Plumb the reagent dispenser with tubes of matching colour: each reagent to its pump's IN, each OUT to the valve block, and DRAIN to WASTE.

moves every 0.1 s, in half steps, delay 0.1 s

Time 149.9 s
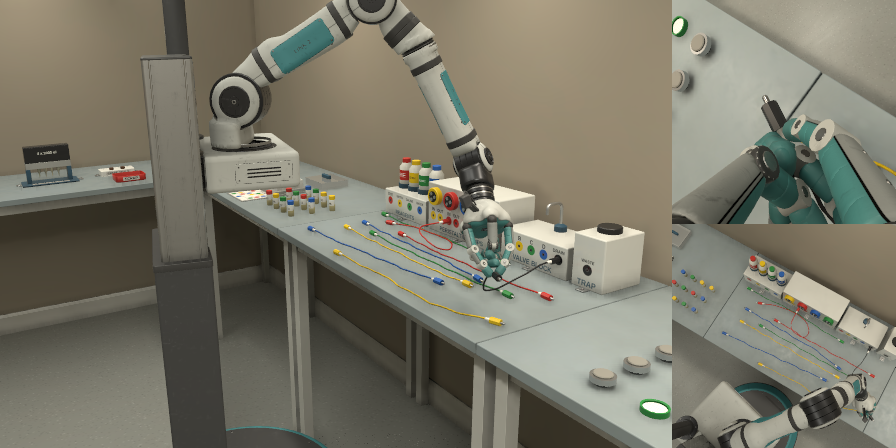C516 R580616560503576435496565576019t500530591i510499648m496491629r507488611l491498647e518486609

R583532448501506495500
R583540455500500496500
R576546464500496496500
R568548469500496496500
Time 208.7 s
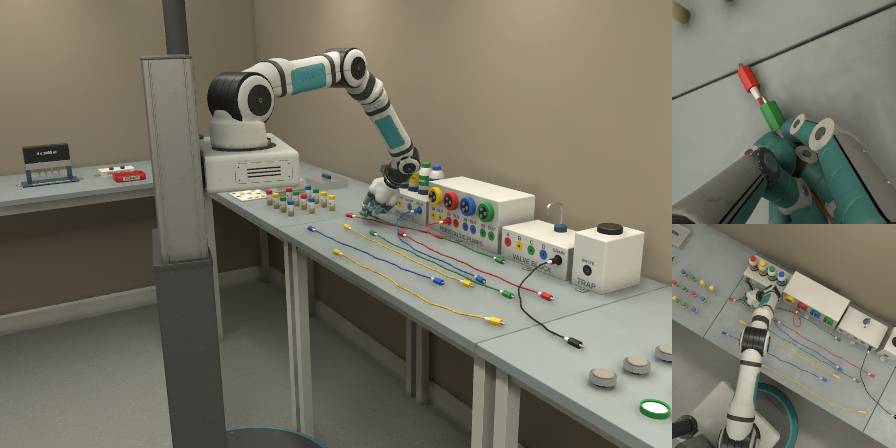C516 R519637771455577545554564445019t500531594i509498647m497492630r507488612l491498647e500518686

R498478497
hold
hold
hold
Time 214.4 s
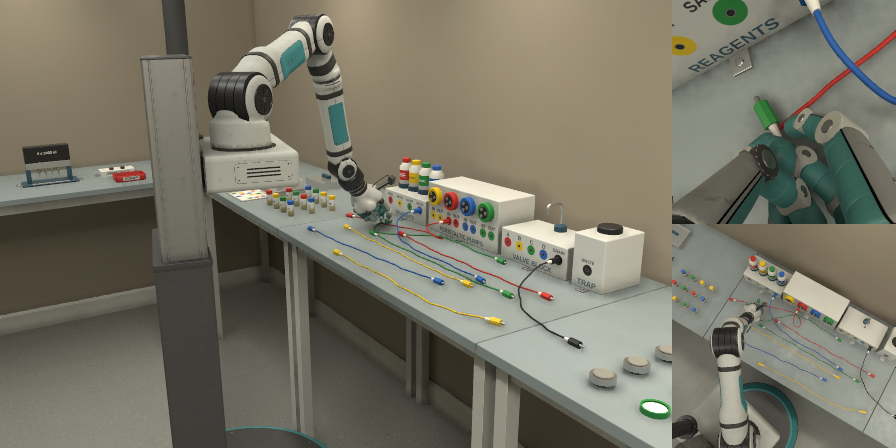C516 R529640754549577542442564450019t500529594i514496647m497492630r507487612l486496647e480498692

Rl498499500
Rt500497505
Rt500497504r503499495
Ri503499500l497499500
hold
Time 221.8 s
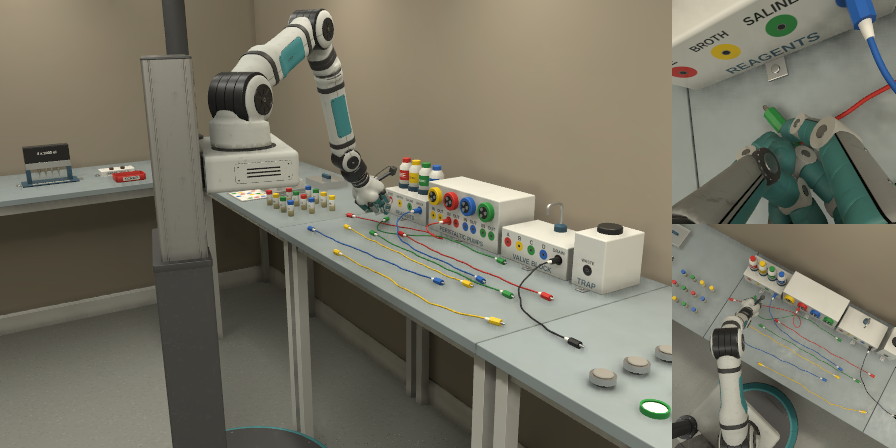C516 R529634760545577546446564445019t500530593i509497646m496492630r507488612l490497646e480495691

hold
Rt500498506
Ri503499500l496499500
Rt500499507
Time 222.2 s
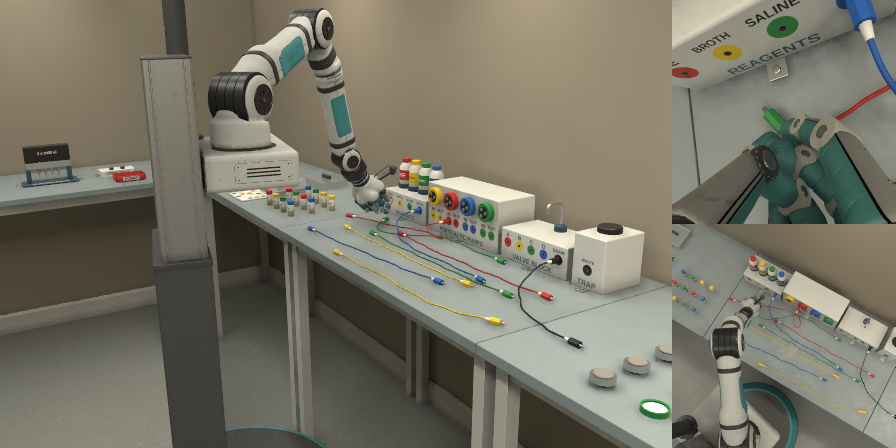C516 R529634760545577546446564445019t500529593i509497646m496492630r507487612l490496646e480495691

Ri503499500
Ri503499500l496499500
Ri503499500
Rt500497505i504499500
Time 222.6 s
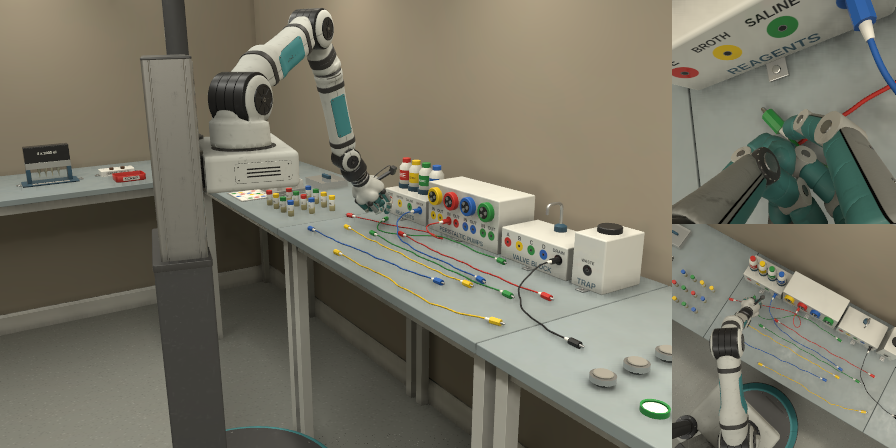C516 R529634760545577546446564445019t500530593i513496646m496492630r507488612l485495646e480495691

Rt500497505
hold
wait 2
R499506503500498500500t500498506
R497516507500496500500t500499507
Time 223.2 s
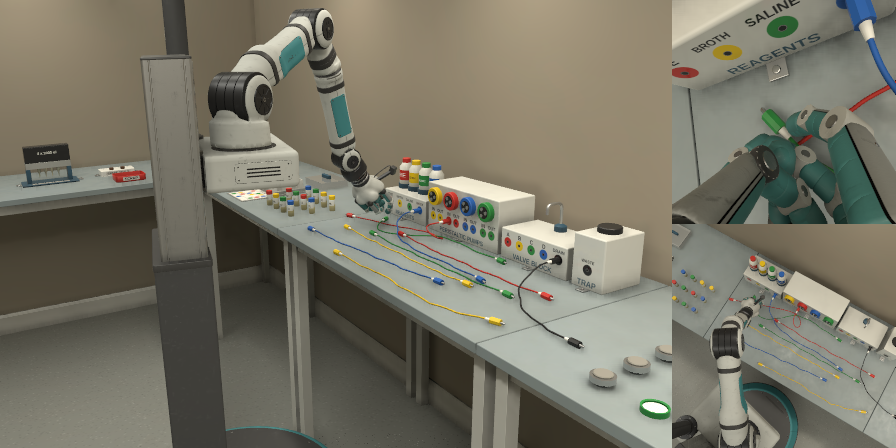C516 R529635761545577546447564445019t500529593i516495646m496492630r507487612l484495646e480495691

R496526509
R496528509502498499500
R499524505
R500516500t500497505
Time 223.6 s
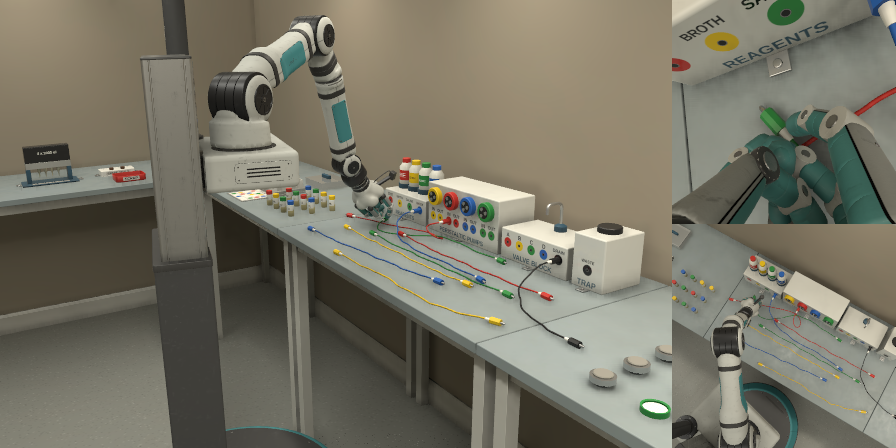C516 R528641763544577547448564444019t500530593i516495646m496492630r507488612l484495646e481501693

R501506497t500497505
hold
R498498497
hold
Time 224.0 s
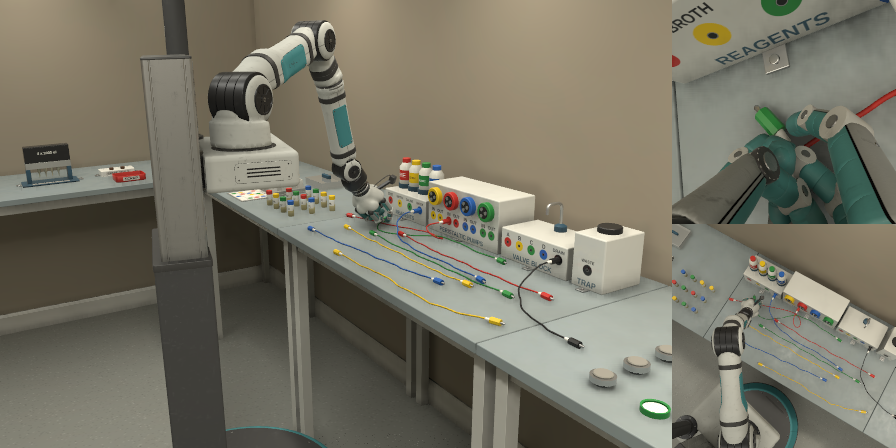C516 R529642763544576547448564444019t500530593i516495646m496492630r507488612l484495646e481502694

Ri496501500l504501500
Rt500498507
hold
Ri496501500l504501500
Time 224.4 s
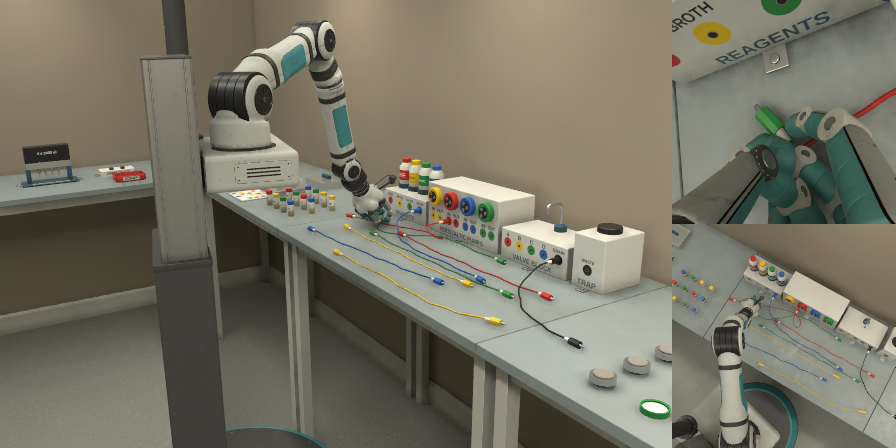C516 R529642763544576547448564444019t500530594i513496646m496492630r507487612l487496647e481502694

Ri496501500
Rt500498506l503501500
Rt500498505l503501500
Ri496501500
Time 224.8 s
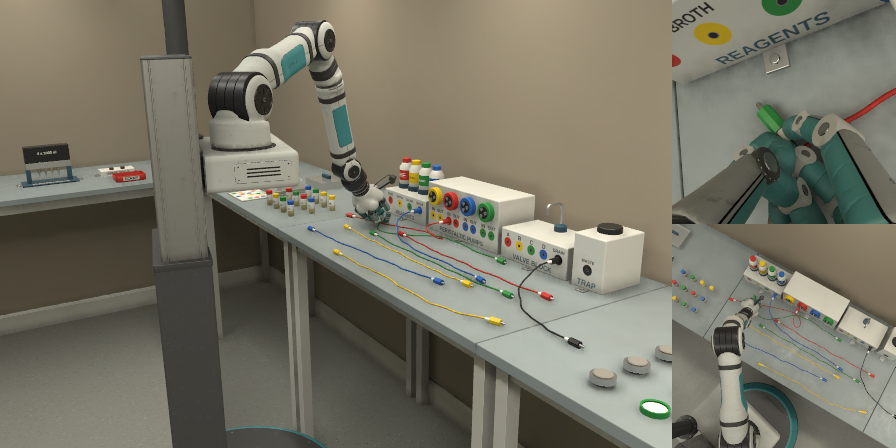C516 R529642763544576547448565444019t500530593i511497647m496492630r507488612l488496648e481502694

hold
Rt500498506i496500499l503501499
Ri494501497l504502499
Rt500498507i493502496l504501499
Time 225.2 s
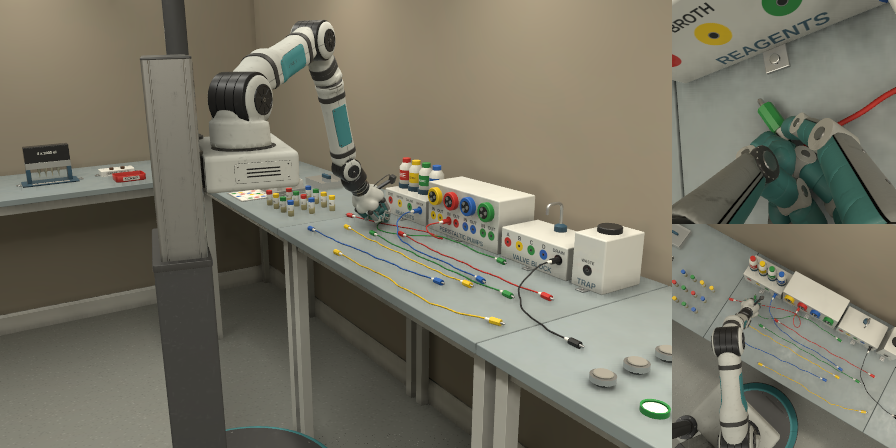C516 R529642763544576547448565444019t500530593i509496648m496492630r507487612l489497648e481502694

hold
Ri499502498l505500497
Ri499503498
R499498498t500498505l506500497
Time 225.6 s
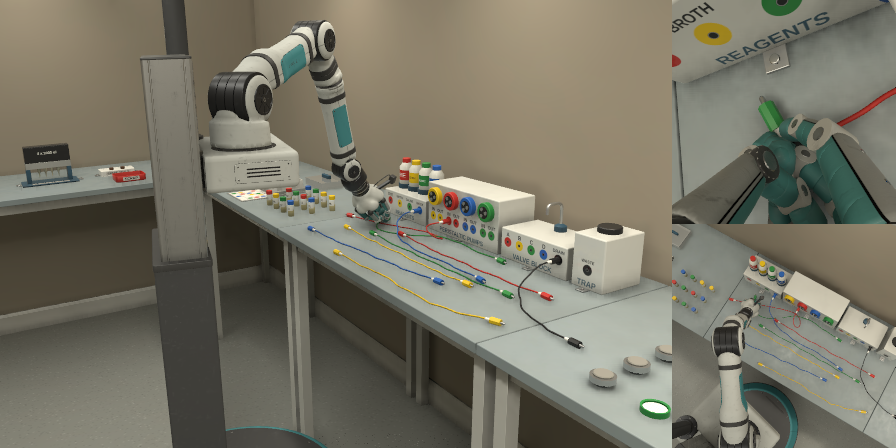C516 R529642763544576547448565444019t500530593i509497647m496492630r507488612l491497647e481502694

R499496498i497504498l507500496
R499494498i495503497l508500496
R499492498i495502498
R499488498
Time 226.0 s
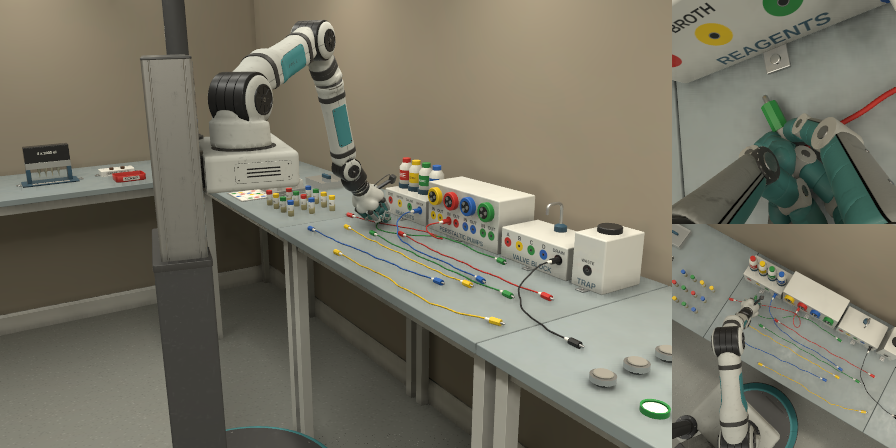C516 R529642763544576547448564444019t500530593i510499647m496492630r507488612l492498647e481501694

R501482497
R501476497
R499472498
R499474498
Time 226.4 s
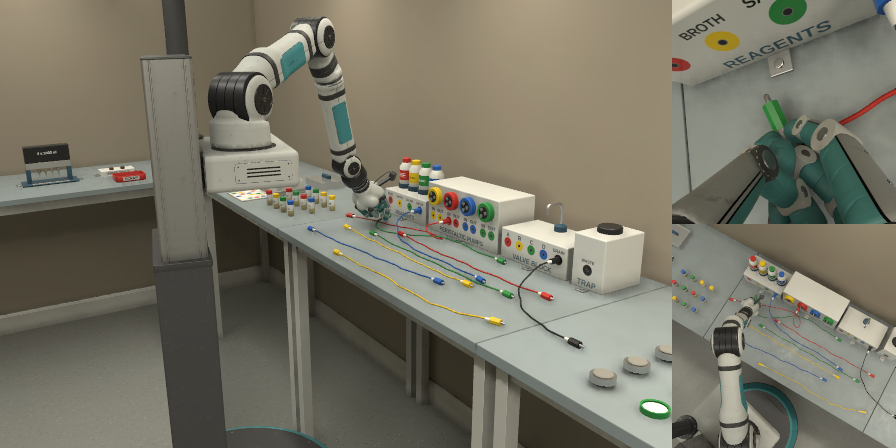C516 R529637763544576547448565444019t500530594i510500648m496491630r507487612l492497647e480498692

R499476498
R499484498
R498492497
hold
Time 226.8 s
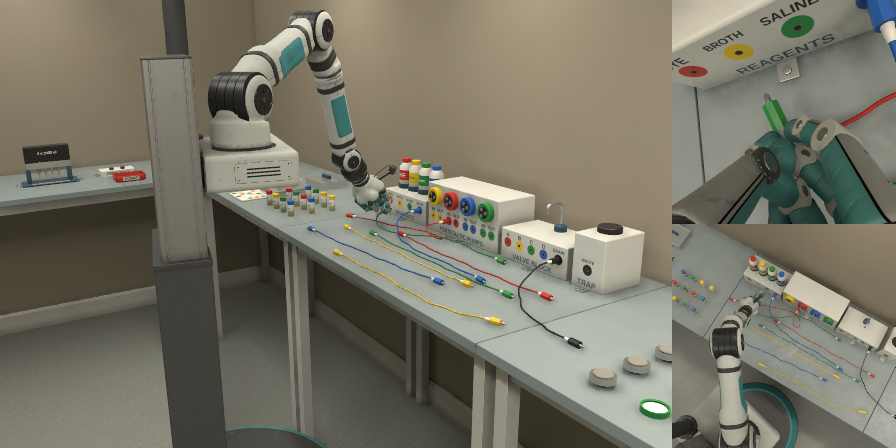C516 R529634763544576547448564444019t500530592i510500648m496492630r507488612l492497647e480496691

hold
R506494494497504499500
R513492490494510501500
R520486486492516502500
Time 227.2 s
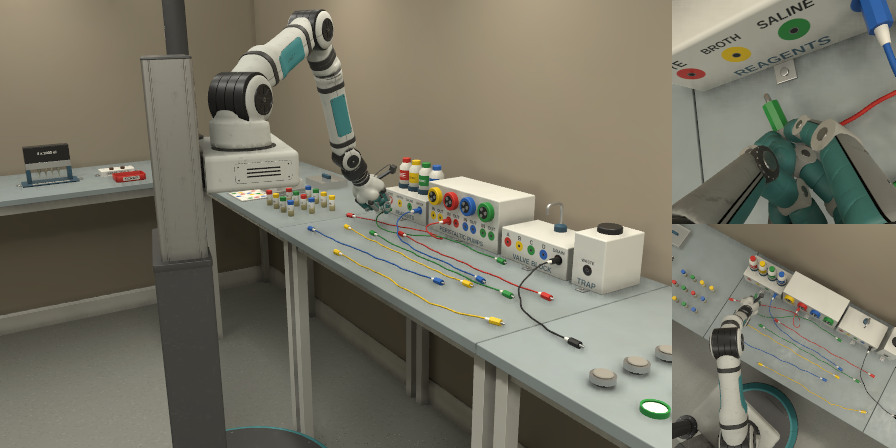C516 R530634762545578544446563445019t500530593i510500648m496492630r507487612l492497647e480495691

R525484483490520503500
R527486484492522507500
R527488491496522509500
R522492498499518510500
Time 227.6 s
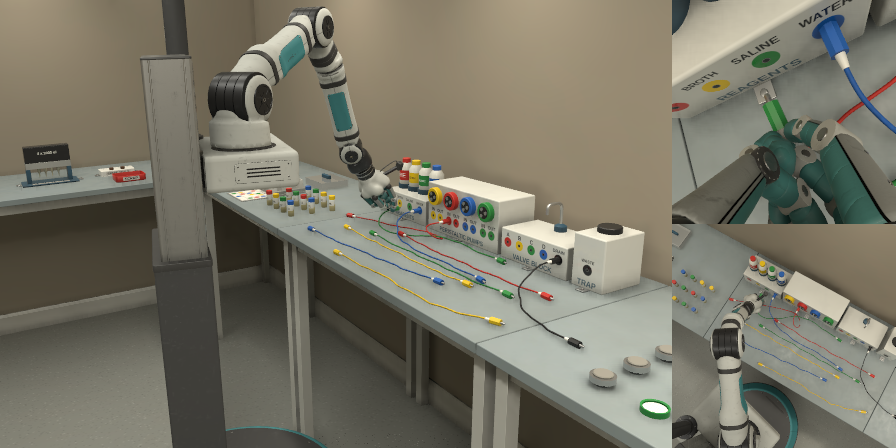C516 R536631759547582533435558451019t500530592i510500648m496492630r507488612l492497647e481494690

R518496503501512506500
R510498501502506503500
hold
hold
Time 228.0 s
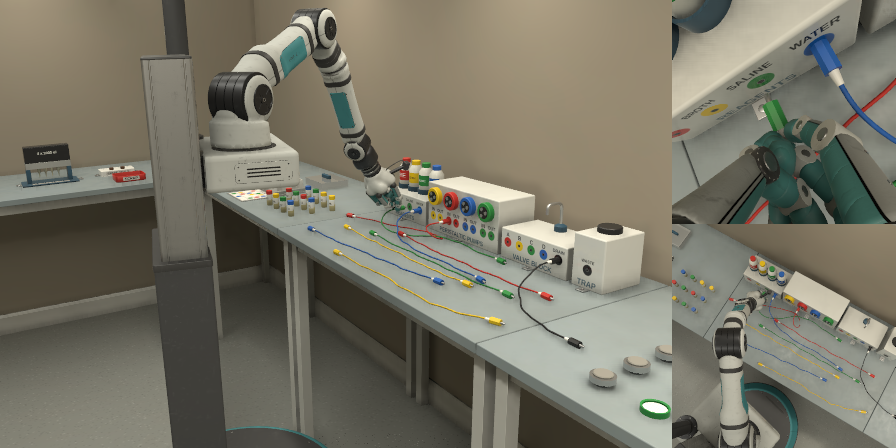C516 R539631760546583531430556455019t500530593i510500648m496491630r507487612l492497647e482495690

hold
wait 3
R500498496
hold
hold
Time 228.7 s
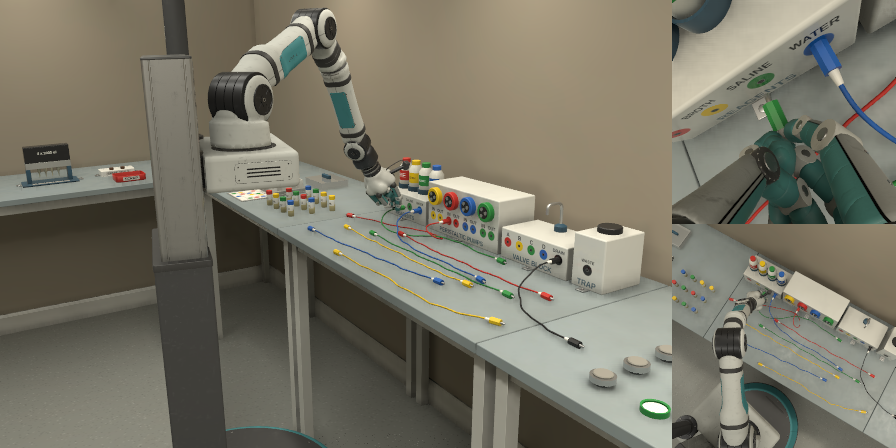C516 R539631760546583531430556455019t500530592i510500648m496492630r507488612l492497647e482495690

hold
R503498501497500499500
R507498503497498499500
R509498504497498499500
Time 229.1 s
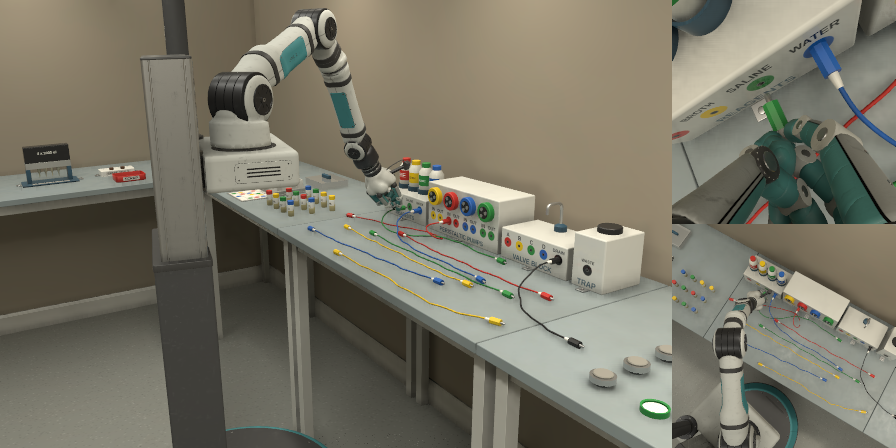C516 R539631760546584530431555454019t500530593i510500648m496491630r507487612l492497647e482495690

R511496503
R507496500
R504498500502500499500
R504498500505500492500
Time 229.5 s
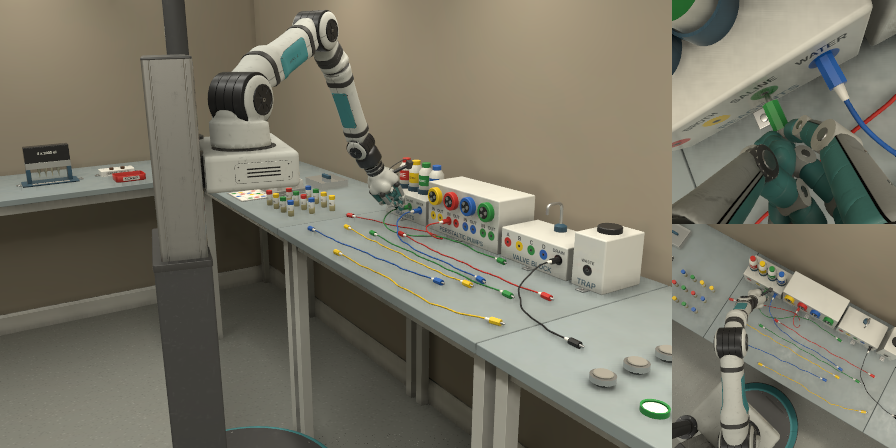C516 R542631761547583530431556453019t500530592i510500648m496492630r507488612l492498647e483496690

R504498500508500486500
R504496502508500486500t500498505i496496499l506500497
Ri495495498l505499498
R502496499502500496500t500498506i494496498l503499499
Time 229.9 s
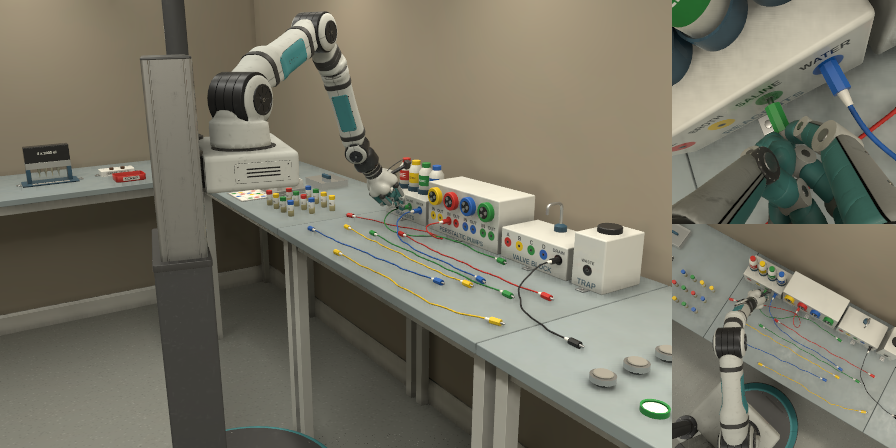C516 R542631762553578533436562456019t500529592i510501647m496492630r507487612l492499647e482497691

R502498499l503500499
Rt500498507l503500499
Rt500498507l503500499
hold
